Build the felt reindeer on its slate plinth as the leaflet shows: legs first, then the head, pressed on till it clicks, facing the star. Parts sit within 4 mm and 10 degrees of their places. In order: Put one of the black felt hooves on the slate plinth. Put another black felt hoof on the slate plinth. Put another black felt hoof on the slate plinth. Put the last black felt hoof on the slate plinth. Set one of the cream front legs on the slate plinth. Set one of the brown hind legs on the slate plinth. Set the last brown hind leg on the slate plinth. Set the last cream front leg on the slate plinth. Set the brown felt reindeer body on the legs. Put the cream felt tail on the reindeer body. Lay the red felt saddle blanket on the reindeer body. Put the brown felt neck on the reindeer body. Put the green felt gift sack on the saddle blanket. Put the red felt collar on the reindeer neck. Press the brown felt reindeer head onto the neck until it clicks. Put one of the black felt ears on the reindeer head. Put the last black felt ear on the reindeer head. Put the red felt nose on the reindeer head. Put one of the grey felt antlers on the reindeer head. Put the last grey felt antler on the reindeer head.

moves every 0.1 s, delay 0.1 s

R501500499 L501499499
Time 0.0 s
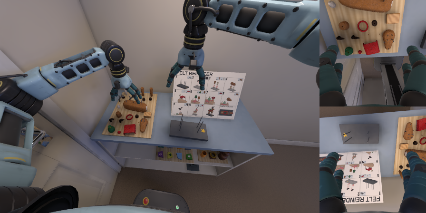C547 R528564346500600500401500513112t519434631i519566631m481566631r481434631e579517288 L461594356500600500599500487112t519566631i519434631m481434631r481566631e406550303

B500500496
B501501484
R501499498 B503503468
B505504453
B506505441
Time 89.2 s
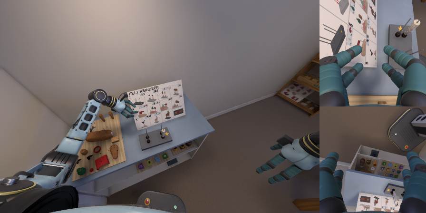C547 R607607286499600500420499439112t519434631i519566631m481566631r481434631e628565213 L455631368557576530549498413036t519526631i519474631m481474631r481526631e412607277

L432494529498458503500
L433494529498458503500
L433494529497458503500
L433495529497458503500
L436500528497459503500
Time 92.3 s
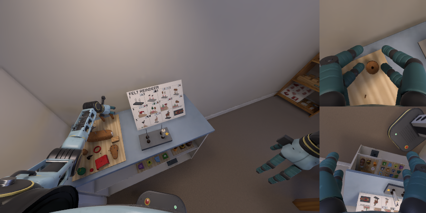C547 R607607285499600500420499439112t519434631i519566631m481566631r481434631e628565213 L406660390501582558600500498028t519522631i519477631m481477631r481523631e418606283

Lt500495500
Li500503501m500503501r500497501
Lt500497500i500504500m500505500r500496500
Lt500498499i500502499m500503499r500498499
Lt500495498i500506498m500508497r500493497
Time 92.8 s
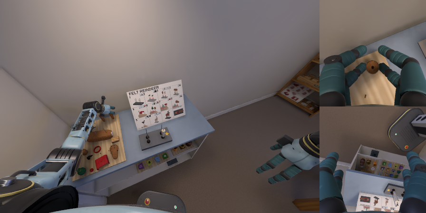C547 R607607285499600500420499439112t519434631i519566631m481566631r481434631e628565213 L406660390501582558600500498015t519515631i519484631m481482631r481518631e418606283

Lt500493497i500511496m500513495r500487495
Lt500493497i500511495m500514494r500486494
Li500508497r500487495
Lm500513495
Lt500499500i500502500
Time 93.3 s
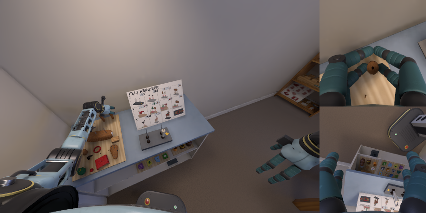C547 R607607285499600500420499439112t519434631i519566631m481566631r481434631e628565213 L406660390501582558600500498000t519508628i519494627m481485630r481516630e418606283

hold
hold
L500498499i500501499
L500488499
L501476498500501500500
L510465492500508500500
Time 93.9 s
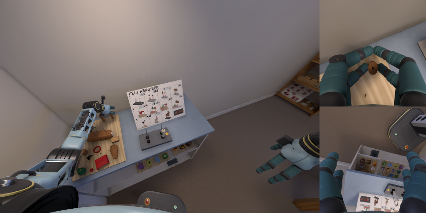C547 R607607285499600500420499439112t519434631i519566631m481566631r481434631e628565213 L406657390501582558600500498000t519508628i519494627m481486630r481515630e417606282

L521461484499516500500
L534464474500527500500m500510496
L545471467500535500500
L552476462500541499500e482499480
L555479460499544499500
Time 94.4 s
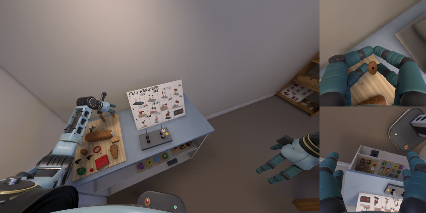C547 R607607286499600500420499439112t519434631i519566631m481566631r481434631e628565213 L422644380522582553592501460000t519508628i519494627m481486630r481514629e411607275

L556480460499544499500
L556480460499545499500
L556480459499544499500
L556480459499545499500
L556480460499544499500
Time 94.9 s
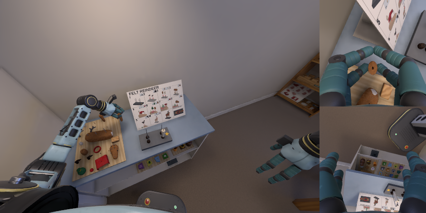C547 R607607286499600500420499439112t519434631i519566631m481566631r481434631e628565213 L442637365545582534559501419000t519508628i519494627m481486630r481514629e407606272

L557480460499545498500
L557479460499544498500
L557479460499544499500
L557479460499544499500
L558480460499545499500
